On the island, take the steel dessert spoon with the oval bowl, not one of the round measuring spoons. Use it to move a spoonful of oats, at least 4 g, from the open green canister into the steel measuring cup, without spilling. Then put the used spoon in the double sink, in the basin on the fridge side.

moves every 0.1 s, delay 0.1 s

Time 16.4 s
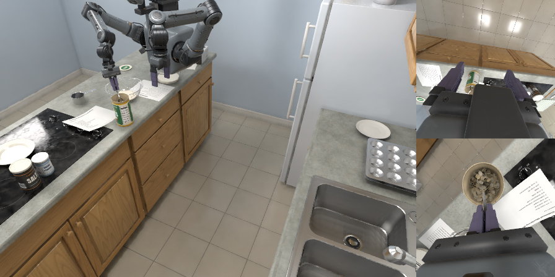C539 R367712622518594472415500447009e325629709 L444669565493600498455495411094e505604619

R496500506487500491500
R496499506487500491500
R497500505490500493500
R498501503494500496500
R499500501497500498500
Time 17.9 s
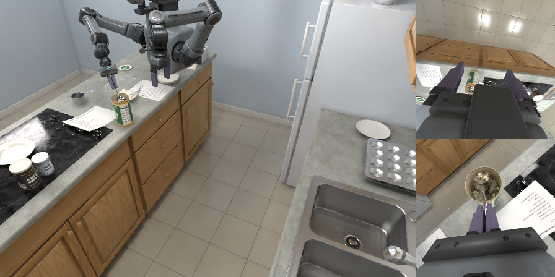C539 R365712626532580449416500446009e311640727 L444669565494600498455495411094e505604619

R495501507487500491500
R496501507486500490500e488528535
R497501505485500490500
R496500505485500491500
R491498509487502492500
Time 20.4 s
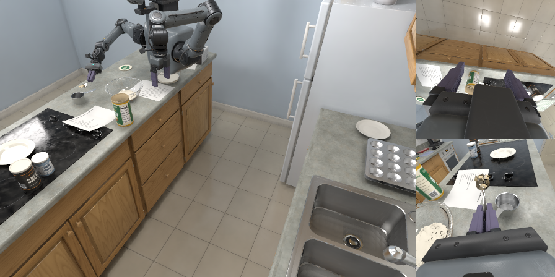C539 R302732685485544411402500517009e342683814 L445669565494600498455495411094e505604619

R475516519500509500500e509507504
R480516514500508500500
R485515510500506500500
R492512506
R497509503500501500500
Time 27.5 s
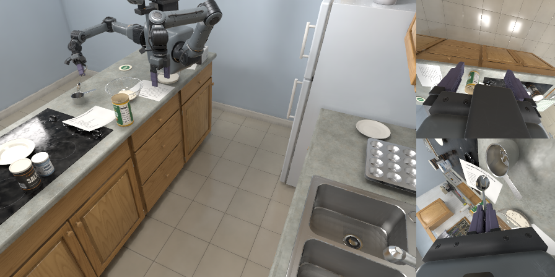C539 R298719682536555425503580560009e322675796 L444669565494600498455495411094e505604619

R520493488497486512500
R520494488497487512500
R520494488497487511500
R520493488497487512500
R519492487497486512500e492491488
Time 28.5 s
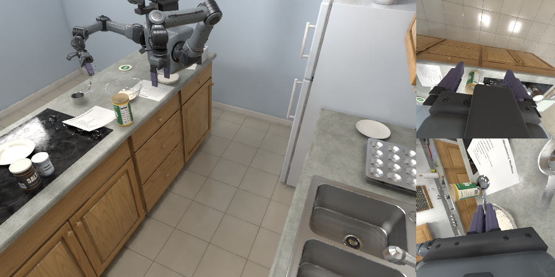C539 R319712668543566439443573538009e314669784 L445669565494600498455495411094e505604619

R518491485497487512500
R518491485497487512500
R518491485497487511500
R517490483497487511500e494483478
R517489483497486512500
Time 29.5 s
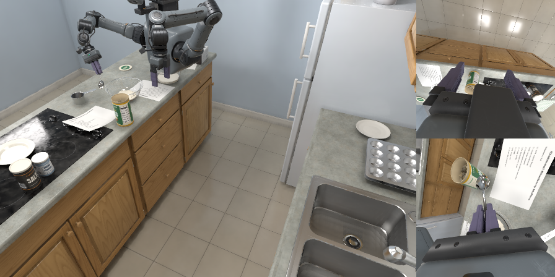C539 R340700649537580453407535487009e307652756 L444669565494600498455495411094e505604619

R520494485494487510500
R521496486494486510500
R521496486493486510500
R520496487493487510500e504488484
R519496488494489509500
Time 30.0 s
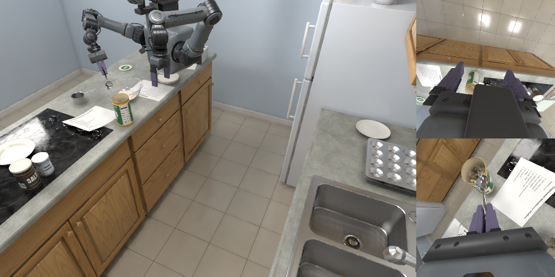C539 R351697641533582453409513460009e308646745 L444669565494600498455495411094e505604619

R516496489495490507500
R511498492496492505500
R507499495497496503500
R504499498499498501500
hold
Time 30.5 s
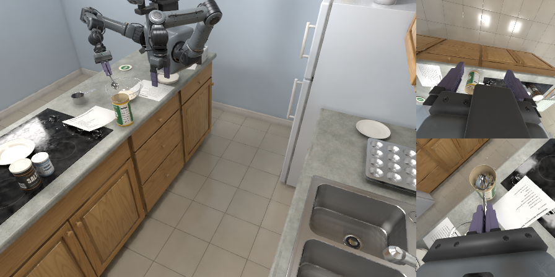C539 R358696636531582451415500447009e309643740 L444669565494600498455495411094e505604619

hold
hold
R500500499502500502500
R501499497505500504500
R503499495509501506500
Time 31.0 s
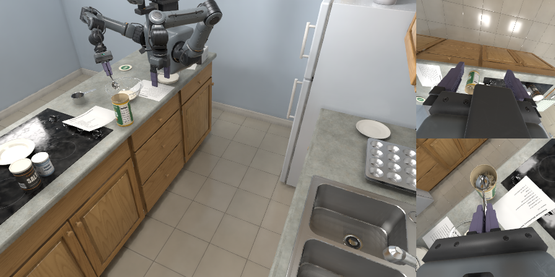C539 R358696636529585455416500446009e310641737 L444669565494600498455495411094e505604619

R505500492512501508500
R507500490514500509500
R508501489515500510500
R508503488515500510500e535473455
R509506487515500510500e542473457
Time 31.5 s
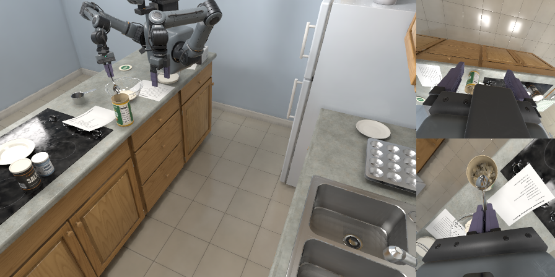C539 R362696631515596477415500447009e320630719 L444669565494600498455495411094e505604619

R509512486514500510500e546478457
R510519485513500509500e545488456
R509521486511500508500e540495462
R508520488508500506500e535498471
R506517490505500503500
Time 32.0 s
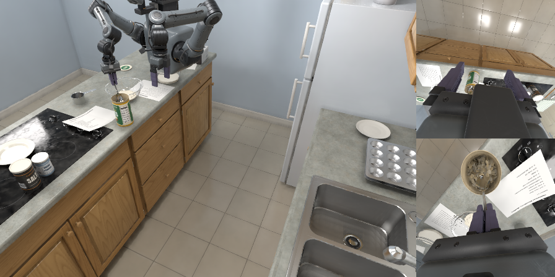C539 R367706622498600503415500447009e347620691 L445669565494600498455495411094e505604619

R505513492502500502500
R505512492501500501500
R505513492501500501500
R505513492502500501500
R505512493502500501500
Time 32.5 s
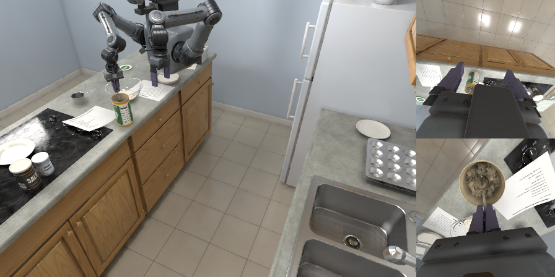C539 R370713618495600508415500447009e353624683 L444669565494600498455495411094e505604619

R503510495
R501507498499500500500
R499502501495500497500
R498498504493500495500
R496496506491500494500
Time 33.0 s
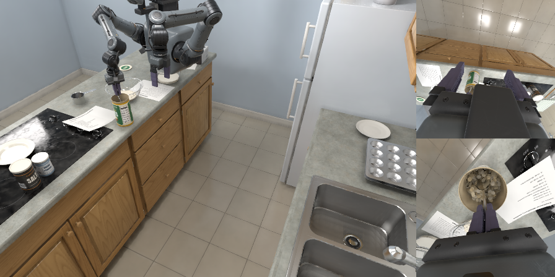C539 R370716617497600504415500447009e351626683 L445669565494600498455495411094e505604619

R496494506489500493500
R497493506489500493500e464506527
R497494506489500493500
R496495505489500492500
R496496505489500492500
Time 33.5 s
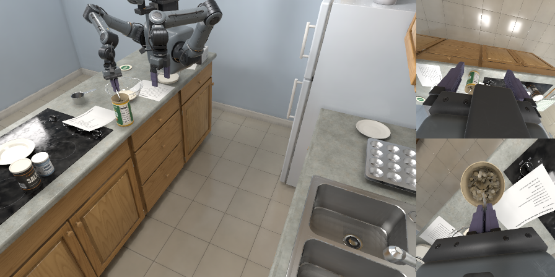C539 R368713621511597481415500447009e329629701 L445669565493600498455495411094e505604619

R497498505488499492500
R497498506487500492500
R496498507487500491500
R496499506488500492500
R497500504491500494500
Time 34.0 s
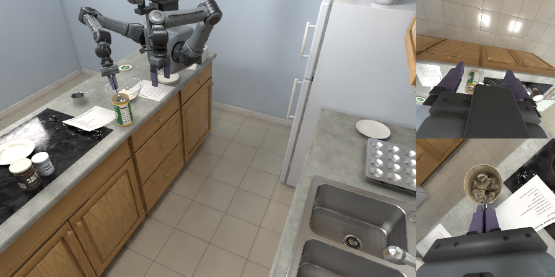C539 R366712624525587459415500447009e314638719 L444669565493600498455495411094e505604619

R498500502494500496500
hold
hold
R500500500
hold
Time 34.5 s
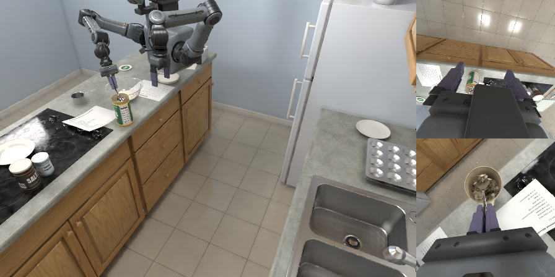C539 R366712624528584454415500447009e312641723 L445669565494600498455495411094e505604619

hold
hold
hold
R499500502498500498500
R498501503496500497500
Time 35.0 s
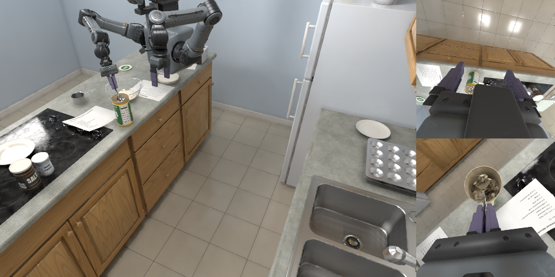C539 R365712625529583453415500447009e311642724 L445669565494600498455495411094e505604619

R497501505493500495500
R496501507490499493500
R496502508487499491500
R496502507485500490500
R496501506485500490500
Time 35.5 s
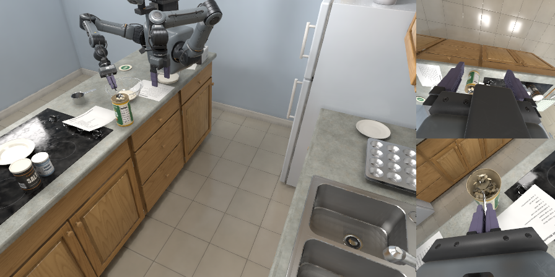C539 R363713628540567437415500447009e305655740 L444669565493600498455495411094e505604619

R496499505485500490500e495528533
R493498507486501491500e498522534
R489498512489503493500e501519535
R482498517493505495500
R477498522495507497500
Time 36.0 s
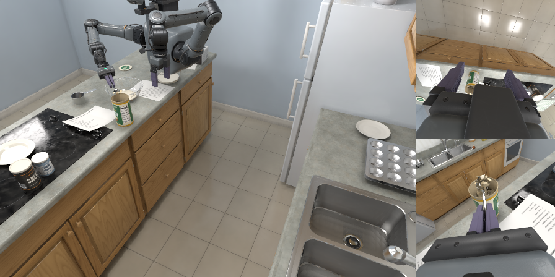C539 R359712633545546424414500449009e304666755 L445669565493600498455495411094e505604619

R472499526497508499500
R469500528499509500500
R468501529501510500500
R469503528501510500500
R470508527500510500500
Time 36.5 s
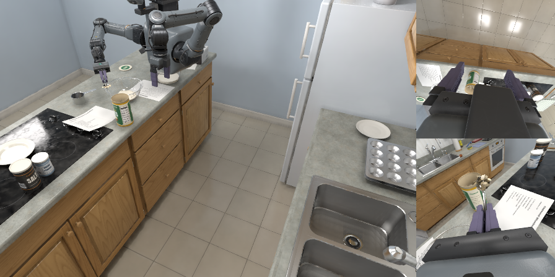C539 R343712648532543415406500465009e311672780 L444669565493600498455495411094e505604619

R470512526500510500500
R471514526500511500500
R471514525500511500500
R472515525500511500500
R471515524500511500500
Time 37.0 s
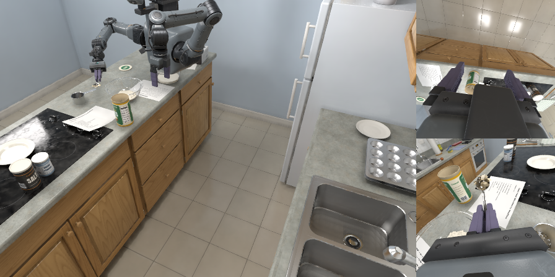C539 R326719663514543411401500485009e324677799 L445669565493600498455495411094e505604619

R471515524500511500500
R471515524500511500500e521506518
R472515523500511500500e519507515
R472515522500511500500
R472515522500511500500
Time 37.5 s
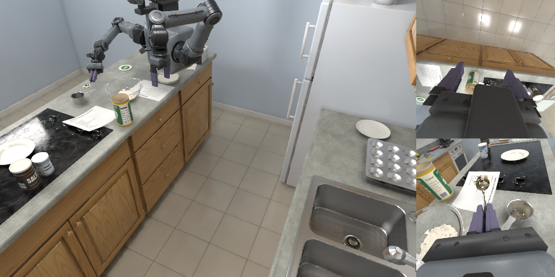C539 R309728678493543410400500508009e337680811 L445669565494600498455495411094e505604619

R472516522500511500500
R472516521500510500500
R475516519500510500500e508503505
R480516514500508500500
R486515510500506500500
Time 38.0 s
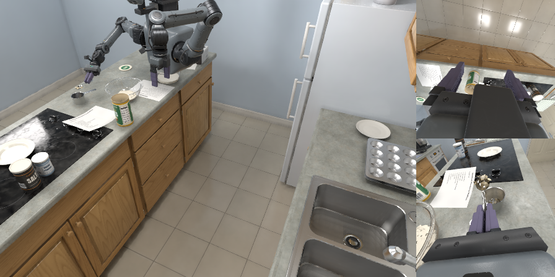C539 R295738689476543413404501527009e342680814 L445669565494600498455495411094e505604619

R492512505
R496509502
R499505501
hold
hold
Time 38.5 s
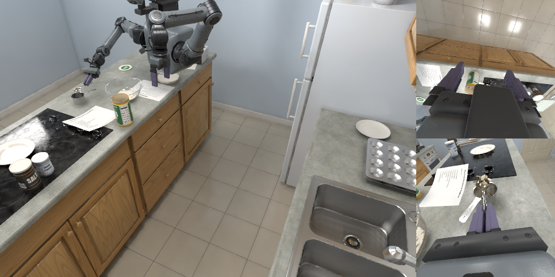C539 R293742691474543414404500529009e341680813 L444669565494600498455495411094e505604619

hold
R500499500501501498500
R500498500503501495500
R501497499505500491500
R501496499507500488500
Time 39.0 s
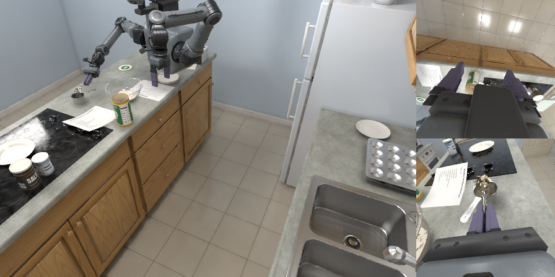C539 R293741691477549416405507530009e340680813 L445669565494600498455495411094e505604619

R500496500509501486500
R500496499509501486500
R499496498509501486500
R498495498509502485500
R499495498508503484500
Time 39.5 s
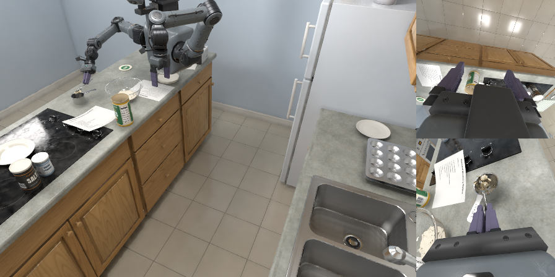C539 R293739690491567426411528535009e333678808 L444669565494600498455495411094e505604619

R500496497507503484500
R500497497506504485500
R500496496504506485500
R501497497504506484500
R500497497504506484500
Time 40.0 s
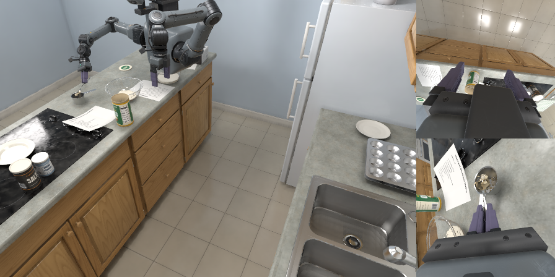C539 R293737688507574433426549547009e325676800 L445669565494600498455495411094e505604619

R499497496503507484500
R499497496503507484500
R499497496503506485500
R498497496503506485500
R498498497503507485500
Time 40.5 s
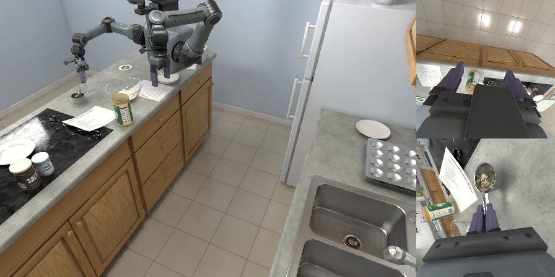C539 R292735686521574436451565558009e320675794 L444669565494600498455495411094e505604619

R499498497502508485500
R500498497501510485500
R500499497501511486500
R500499498500510487500
R500498498500510486500
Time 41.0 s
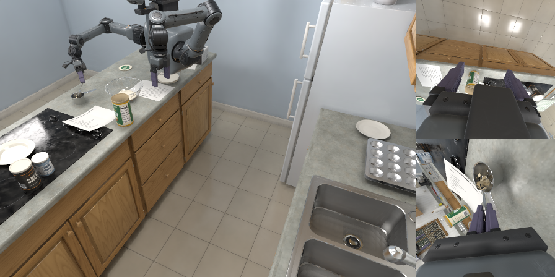C539 R292734685529568432482573566009e318675792 L444669565494600498455495411094e505604619

R499498497500511486500
R499498497500511486500
R500499498500511486500
R499498498500511487500
R499499498499511487500
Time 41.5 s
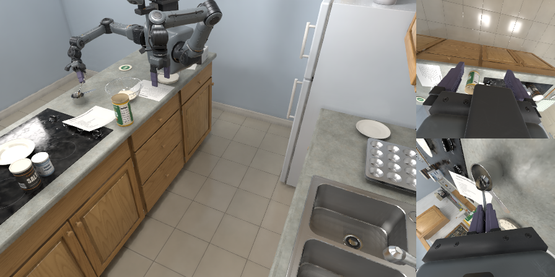C539 R292733683532560427514574566009e319676793 L444669565494600498455495411094e505604619

R499499498498511487500
R499499499498512487500
R500499500498512488500
R500499500497512488500
R500499500497512488500
